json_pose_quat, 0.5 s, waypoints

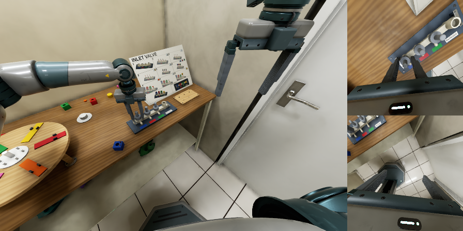R 391 -269 315, 0 0 -100, -12 -99 0, 128. L 600 102 56, 0 0 -100, -2 -100 0, 43. Base. Camera 134 -15 513, 68 -12 -72, -18 -98 0
{"right": {"position": [0.391, -0.269, 0.315], "rotation": [0.001, 0.998, -0.060, 0.001], "gripper": 0.128}, "left": {"position": [0.600, 0.102, 0.056], "rotation": [0.002, -1.000, 0.011, -0.001], "gripper": 0.043}, "base": [0.000, 0.000, 0.000]}

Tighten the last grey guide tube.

{"left": {"position": [0.601, 0.103, 0.055], "rotation": [-0.001, -0.846, -0.532, 0.002]}}
